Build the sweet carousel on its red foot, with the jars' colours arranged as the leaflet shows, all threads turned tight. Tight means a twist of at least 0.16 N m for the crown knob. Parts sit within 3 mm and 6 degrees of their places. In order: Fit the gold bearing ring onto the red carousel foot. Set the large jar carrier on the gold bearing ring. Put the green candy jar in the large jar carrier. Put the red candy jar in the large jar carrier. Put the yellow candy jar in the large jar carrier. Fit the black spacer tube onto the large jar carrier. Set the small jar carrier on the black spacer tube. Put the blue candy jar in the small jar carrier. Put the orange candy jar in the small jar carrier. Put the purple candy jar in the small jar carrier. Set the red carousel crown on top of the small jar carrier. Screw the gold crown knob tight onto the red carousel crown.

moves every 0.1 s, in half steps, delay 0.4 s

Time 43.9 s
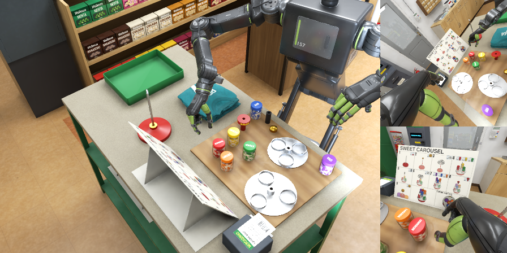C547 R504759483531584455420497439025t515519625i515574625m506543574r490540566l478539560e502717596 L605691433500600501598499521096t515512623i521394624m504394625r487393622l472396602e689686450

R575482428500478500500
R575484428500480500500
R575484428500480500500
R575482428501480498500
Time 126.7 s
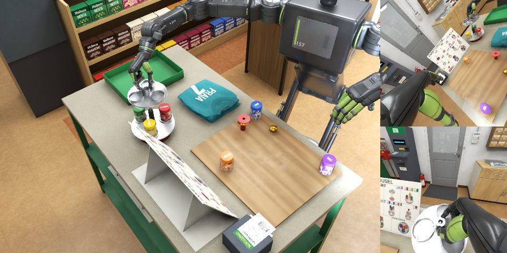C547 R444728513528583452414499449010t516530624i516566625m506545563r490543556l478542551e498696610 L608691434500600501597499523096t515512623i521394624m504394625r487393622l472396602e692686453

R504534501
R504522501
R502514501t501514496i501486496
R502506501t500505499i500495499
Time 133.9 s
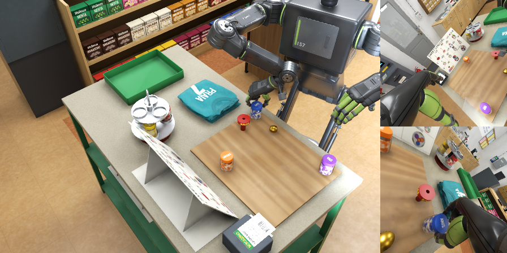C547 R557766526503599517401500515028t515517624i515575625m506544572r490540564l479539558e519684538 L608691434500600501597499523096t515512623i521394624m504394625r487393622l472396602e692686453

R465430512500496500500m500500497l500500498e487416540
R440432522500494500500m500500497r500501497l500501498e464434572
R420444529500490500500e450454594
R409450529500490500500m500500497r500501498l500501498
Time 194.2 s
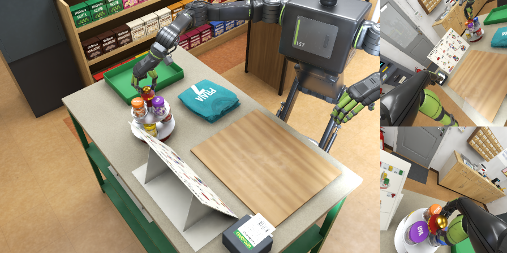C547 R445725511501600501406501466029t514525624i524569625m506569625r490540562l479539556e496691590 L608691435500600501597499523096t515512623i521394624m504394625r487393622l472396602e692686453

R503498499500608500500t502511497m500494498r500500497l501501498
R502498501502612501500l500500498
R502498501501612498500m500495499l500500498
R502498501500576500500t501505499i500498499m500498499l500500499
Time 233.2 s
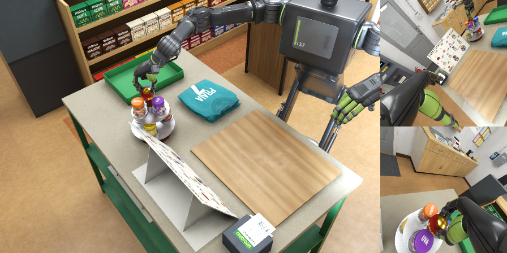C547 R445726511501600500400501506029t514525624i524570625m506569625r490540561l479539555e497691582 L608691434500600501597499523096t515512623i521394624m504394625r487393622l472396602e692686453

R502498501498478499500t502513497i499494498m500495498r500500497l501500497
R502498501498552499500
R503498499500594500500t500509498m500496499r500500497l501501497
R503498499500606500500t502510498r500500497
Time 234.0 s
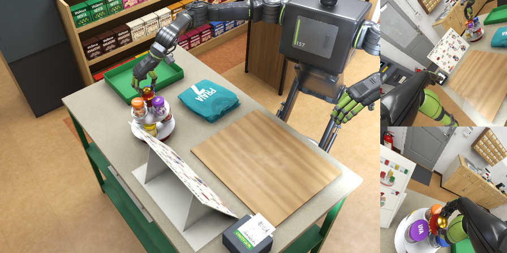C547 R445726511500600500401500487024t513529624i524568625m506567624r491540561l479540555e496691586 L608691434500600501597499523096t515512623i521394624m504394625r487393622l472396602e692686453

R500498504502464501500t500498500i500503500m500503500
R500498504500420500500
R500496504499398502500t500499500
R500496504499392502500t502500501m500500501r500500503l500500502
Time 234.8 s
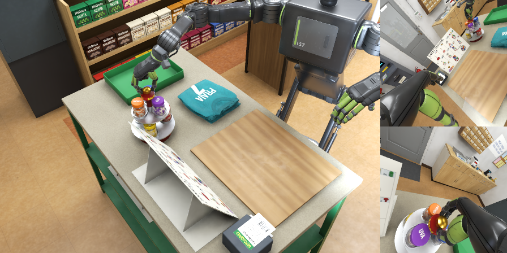C547 R445726511500600501405500469029t513526624i524570625m506570625r491540561l479540555e496691590 L608691435500600501597499523096t515512623i521394624m504394625r487393622l472396602e692686453

R504498500501588498500t501512497i499496499m500496498r500500497l501501498
R504496500501604498500t501514497i499495499m500495498
R503496499500610500500t503511497l501501497
R501496498500612500500t503511497i499494498m500495498r500500497l501500498
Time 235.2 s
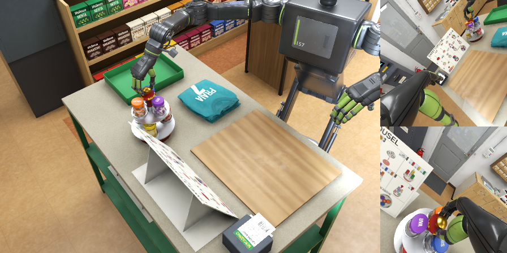C547 R445727511500600500415500447027t515526625i524569625m506567626r490540566l478539559e496692594 L608691434500600501597499523096t515512623i521394624m504394625r487393622l472396602e692686453

R500496500500586500500t502506499i500497499m500497499r500500499l500500499
R502496501502532501500t500501500i500501500m500500501r500500501l500500501
R499496502502474501500t501498500i500503500m500503500
R499496502499426502500t501497500i500504500m500504500
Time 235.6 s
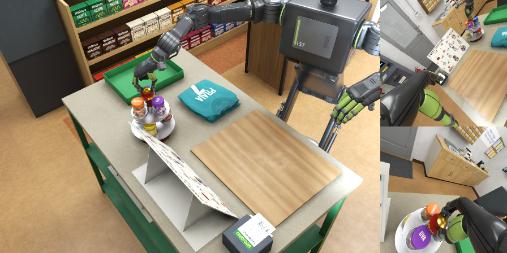C547 R445726511501600500401501515023t513529624i524568625m506566625r490540563l479540557e497691582 L608691434500600501597499523096t515512623i521394624m504394625r487393622l472396602e692686453

R500496504499400502500
R502496505500394500500i500500501
R501498503500396500500t502502500i500496500m500496500r500500503l500499502
R499498502497406501500i500496500
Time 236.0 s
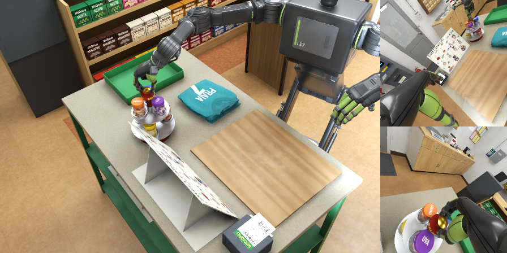C547 R445726511500600500401500513029t513526624i524570625m506569625r490540563l479540557e497690580 L608691434500600501597499523096t515512623i521394624m504394625r487393622l472396602e692686453

Ri500499500m500499500
R502498501498526499500t501507499i500497500m500499499r500501499
R504498500501580498500t501512497i499495499m500497498r500500497l501500497
R504498500501602498500t501513496i499494498m500496498
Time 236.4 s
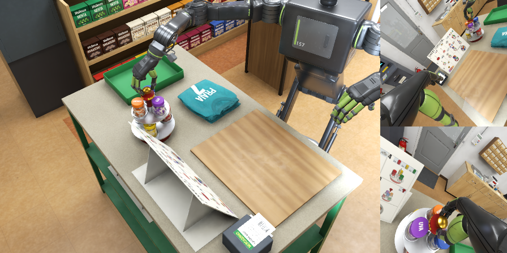C547 R445726511500600501415501447028t514526624i524569625m506569625r490540565l479539558e496691592 L608691435500600501597499523096t515512623i521394624m504394625r487393622l472396602e692686453

R503498499500610500500m500496498r500500497
R500496500500612500500t503511497r500500497l501501497
R500496500500594500500t503508498i499496499m500497499r500500499l501500499
R501496503501544503500t501502500i500499500m500499500r500500501l500500501
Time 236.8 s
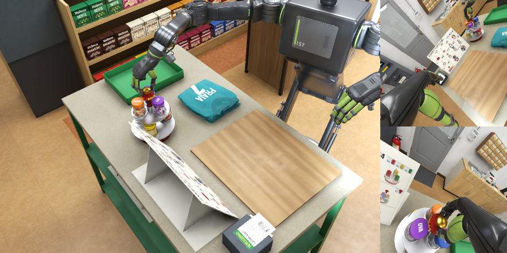C547 R445727511501600500402501479024t514529624i524568625m506567624r490540564l479539557e496691588 L608691434500600501597499523096t515512623i521394624m504394625r487393622l472396602e692686453

R501496503501486503500t501499500i500502500m500502500e498508512
R499496504500436500500t501498500i500503500m500503500
R499496504500404500500
R500496504499392502500
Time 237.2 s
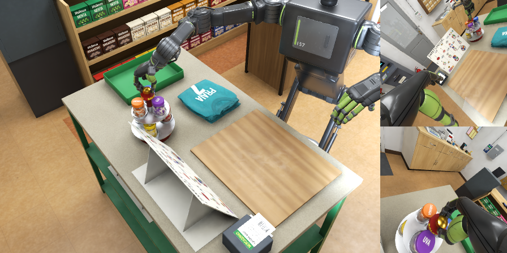C547 R445726511500600500408500539024t513529624i523568625m506567624r490540562l479539556e499689572 L608691434500600501597499523096t515512623i521394624m504394625r487393622l472396602e692686453

R501496503499394502500t501499500i500497500m500497501r500500503l500500503
R501498503499406502500m500497501
R499498502497426501500t501499501m500497501
R502496501498460499500t501501500i500501500m500501500
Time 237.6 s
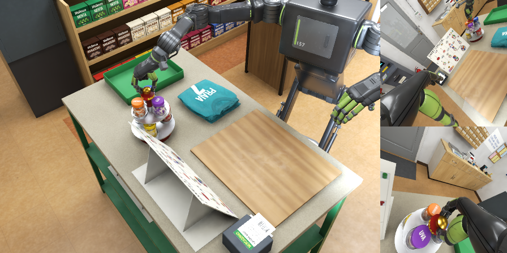C547 R445726511500600500403500476030t514526624i523571625m506570624r490540563l479539557e496691588 L608691434500600501597499523096t515512623i521394624m504394625r487393622l472396602e692685453

Rt501507499i500498500m500498499r500501499l500500499
R504496501500498500500t501510497i500497499m500497498r500500497l501500497
Rt501509498
Rt501508498i499496499m500495498r500500497l501501497
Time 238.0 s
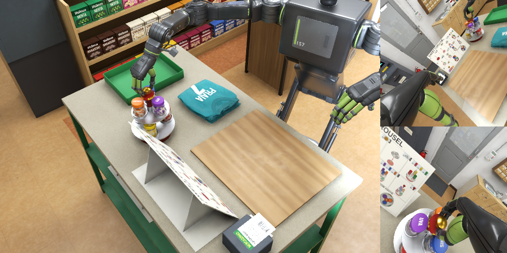C547 R445726511500600500429500430029t515525624i524569625m506568625r490540566l479539560e496693596 L608691434500600501597499523096t515512623i521394624m504394625r487393622l472396602e692685453

R502496501498512499500m500495499r500500497l501501497
R502498501500550500500r500500497e501506481
R502498501501586498500i500497500r500500497l500500498
R502498501501602498500t500509499r500500497l500500498
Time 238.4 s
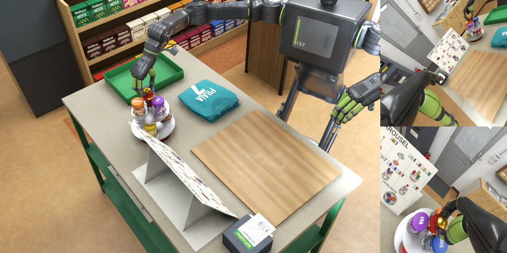C547 R445726511500600500430500429025t515528624i524568625m506568625r490540563l479539557e496693596 L608691434500600501597499523096t515512623i521394624m504394625r487393622l472396602e692685453

R502498501501608498500t500510498i500496499m499494498l500500498
R501500503501610498500t501512497i499495499r500501498l500501498
R501500503502602501500t503509498i499496499m500495499
R502498501t503503499i500499500m501501500r500500501l500500501
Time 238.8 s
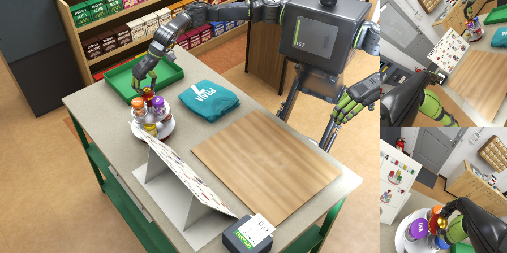C547 R445726511501600499406501466025t515528624i524568625m507568625r490540560l479540554e496693592 L608691434500600501597499523096t515512623i521394624m504394625r487393622l472396602e692686453

R502498501502496501500t504498501i500502501m501504501
R499498502500442500500t504496500i500504500m500505500
R499498502500412500500i500503500
R500496504500424500500i500501500m500501500
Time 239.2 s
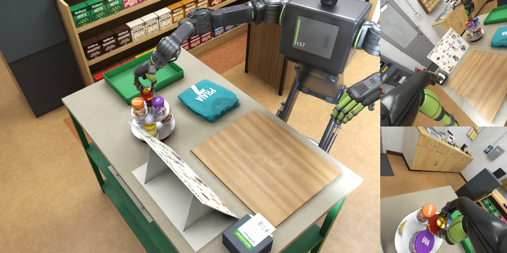C547 R445726511500600500408500540023t510528623i524567625m506566625r491541558l479541552e499691572 L608691434500600501597499523096t515512623i521394624m504394625r487393622l472396602e692686453

R503496503500448500500
R502498501500460500500t500499500r500500502l500500502
R502498501499464502500t501499501l500500503
R501498503499464502500i500501500m500501500l500500503
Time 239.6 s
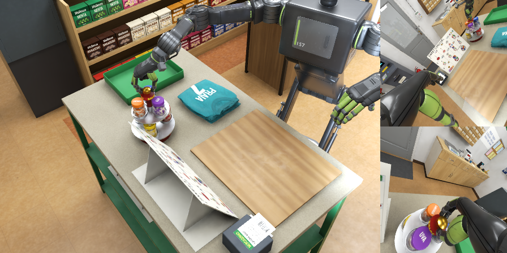C547 R445726511500600500400500496031t514525624i524570625m507571625r491540559l479540553e497692582 L608691434500600501597499523096t515512623i521394624m504394625r487393622l472396602e692686453

R501498503500460500500t501503501i500496500m500496500r499500506l500499505
R501498503500446500500t501502500i500498500m500499500
R501496503498442499500t501507498i499496499m499497499r500500503l501499501
R501498503498496499500t501511497i499495498m499495498r500501498l501500497
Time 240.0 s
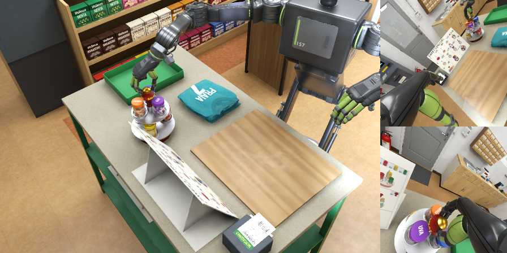C547 R445726511500600500406500466032t514524624i524570625m507570625r491540561l478540555e496693590 L608691434500600501597499523096t515512623i521394624m504394625r487393622l472396602e692686453

R502498501500562500500t501513496i499493498m499494498r500500497l501501497
R504498500500596500500t501512497r500500497l501500497
R502498501500608500500i499493499m500496499r500500497l501500498
R502498501501612498500t507511498l500500498
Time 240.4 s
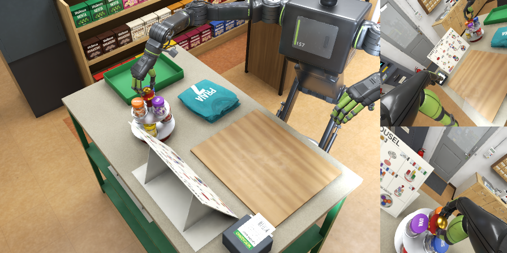C547 R445727511501600500420501440025t515527624i523568625m506567624r490540565l479539558e496693594 L608691435500600501597499523096t515512623i521394624m504394625r487393622l472396602e692686453

R502498501500500500500t508509499i499495499r500500498l500500498
Rt505504500i499497499m500499500r499500500l501500500
Rt497500499i500500499m500502500r500500502l500500501
Rt495499499i500500499m500504500r500500502
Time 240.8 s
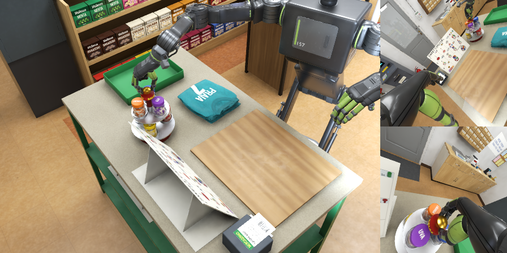C547 R445726511501600499400501502023t509528623i524567625m506567624r490540561l479539555e496692585 L608691434500600501597499523096t515512623i521394624m504394625r487393622l472396602e692686453

Rl500500501
hold
R501496503499492502500
R500496504501482503500t504500501i500501501m501501501r500500502l500500502
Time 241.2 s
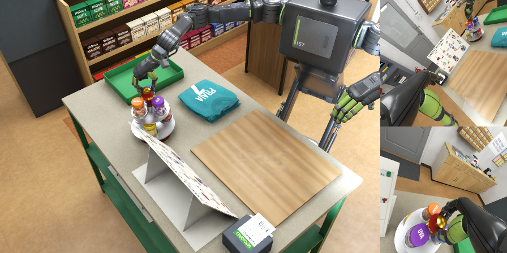C547 R445727511501600499400501491027t511526623i524569625m505567624r490540562l479539555e496692585 L608691435500600501597499523096t515512623i521394624m504394625r487393622l472396602e692686453

R500496504501462503500t505499501i500498501m501498501r500500504l500500504
R501496503500438500500t504499501i500497501m501497501
R501496503500444500500t502503500i500499500m500499500
R502498501499474502500t501510498i499497499m500498499r500501498l500500499
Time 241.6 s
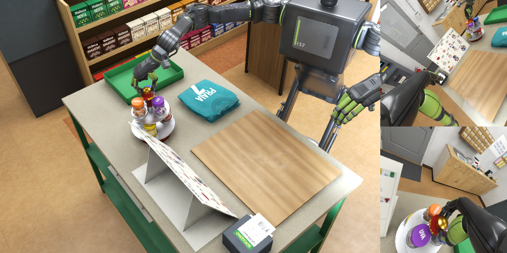C547 R445726511500600500401500484029t511525623i524569625m506569624r490540563l479539556e496692587 L608691434500600501597499523096t515512623i521394624m504394625r487393622l472396602e692686453

Rt502515497i499494498m499496498r500500497l501500497
Rt502514496m500495498r500500497
R502496501i499494499r500500497l501501497
R502496501500502500500t502519494i499490497m500492497r500500497
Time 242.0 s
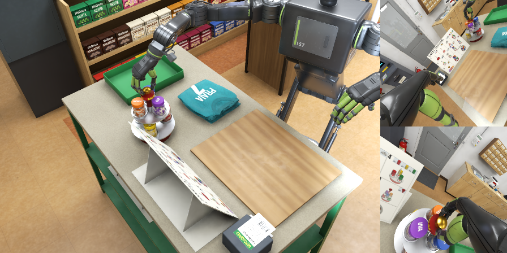C547 R445726511500600500412500453027t515525624i524568626m506567625r490540566l479539559e496693592 L608691435500600501597499523096t515512623i521394624m504394625r487393622l472396602e692686453

R500496500500506500500t503521494i499489497r500500497l500500498
R502496501498516499500m499491497r500500497l500500498
R502496501498528499500l500500498
R502496501500534500500t504521493r500501497l500501498
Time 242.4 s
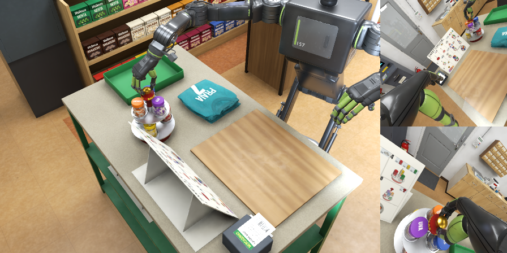C547 R445726511499600500412500453023t514528624i524567625m506566624r490540562l479540556e496693593 L608691434500600501597499523096t515512623i521394624m504394625r487393622l472396602e692686453

R502496501500536500500l500501498
R502496501500538500500t507521493
R501496503500538500500t509521494r499501499l500501499
R501496503500532500500t511521493l500501499
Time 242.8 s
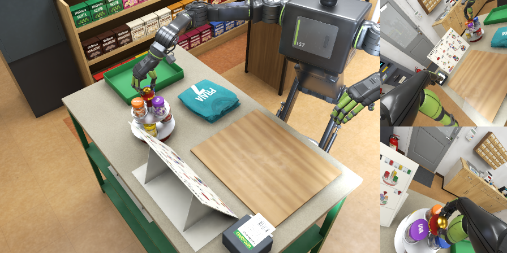C547 R445726511500600500405500469022t511529624i524566625m506566624r490540559l479540553e496693590 L608691434500600501597499523096t515512623i521394624m504394625r487393622l472396602e692686453

R501498503500490500500t513521493r500501499
hold
hold
R502498501500500500500i497490497r499501499
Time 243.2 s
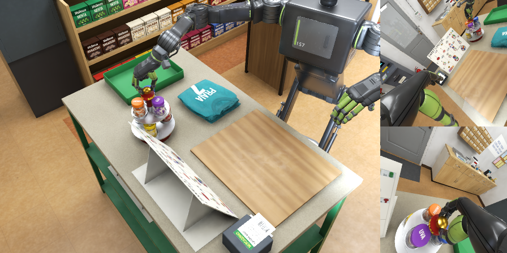C547 R445726511500600500400499495022t508529623i525565625m506566625r490541557l478542551e497692585 L608691434500600501597499523096t515512623i521394624m504394625r487393622l472396602e692686453

hold
Rt507513497i498494498m500494498r500501500
Rt501502500i500499500m500499500r501500500
Rt500498500i501502500m500502500
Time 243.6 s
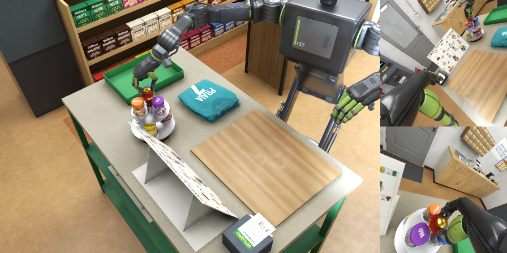C547 R445726511500600500401500484022t511529623i525566625m506566624r490542556l478542551e496692587 L608691435500600501597499523096t515512623i521394624m504394625r487393622l472396602e692686453

Rt500496500i501504500m500504500r500499500
Rt502492500i500508500m500508500r500499502l500499501
Rt504490500i499508500m500508500r500497503
Rt504493500i499505500m500505500r500499506l500499504
Rt503497500r500499504l501497504
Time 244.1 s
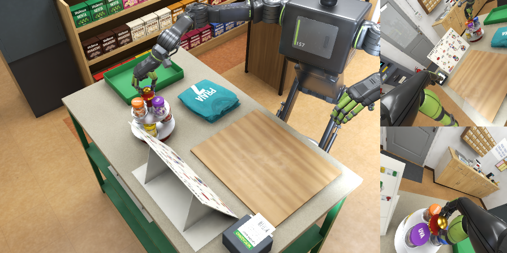C547 R445726511500600500401500485027t510526624i525568625m506568625r491542556l478542551e496692587 L608691434500600501597499523096t515512623i521394624m504394625r487393622l472396602e692686453

R502492501t501492500i500508500m500508500r500500503l501498506
R502482501t501492500i500509500m500509500r500500502
R505468504
R510446508500498500500r499500502l500500502
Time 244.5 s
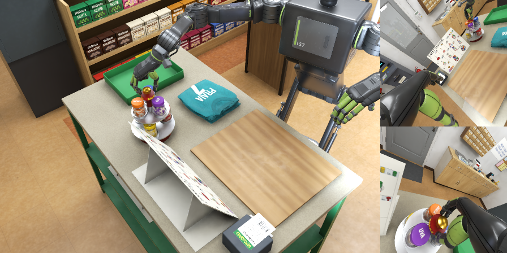C547 R445726511500600500401500485043t514518624i524575625m506576625r491540561l478540554e496692587 L608691434500600501597499523096t515512623i521394624m504394625r487393622l472396602e692686453

R525436518500492500500r499500502
R551450535500484500500r500500502
R574468548500480500500t500499501m500500501r500500502
R581480555500478500500
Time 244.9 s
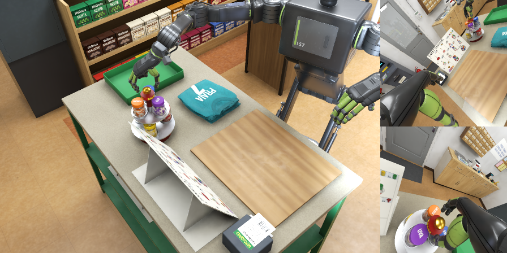C547 R446720511500600500401500484059t515510624i524584625m506584625r490540563l479539559e496689587 L608691434500600501597499523096t515512623i521394624m504394625r487393622l472396602e692686453

R581486555502476501500
R582488553503476499500
R582490553501476498500
R574490548501478498500
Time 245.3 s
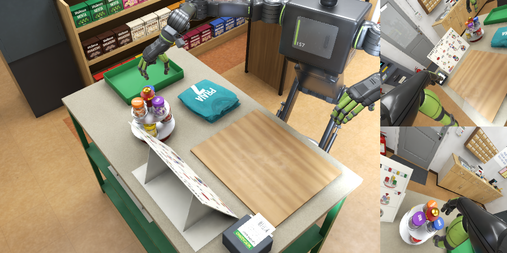C547 R458712519499600499404499473060t515509624i524584625m506585625r490540566l479539560e496688596 L608691434500600501597499523096t515512623i521394624m504394625r487393622l472396602e692686453

R561492541501482498500
R543494527501488498500
R527496515501492498500
R510498506
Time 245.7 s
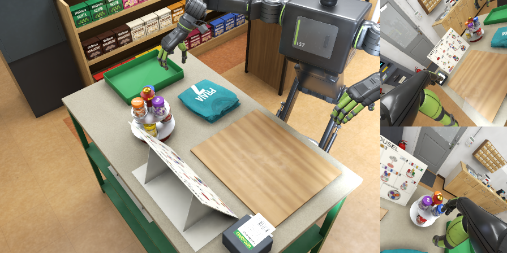C547 R475710531499600500410499456061t515509625i524584625m506584626r490540566l479539560e499689612 L608691434500600501597499523096t515512623i521394624m504394625r487393622l472396602e692686453

R504498501
hold
hold
hold
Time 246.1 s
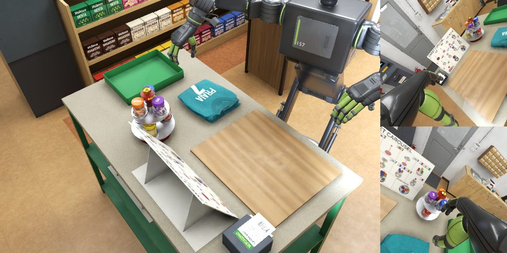C547 R483709536499600500414499449061t515509625i524584625m506584626r490540566l479539560e501689620 L608691434500600501597499523096t515512623i521394624m504394625r487393622l472396602e692686453

hold
hold
hold
hold
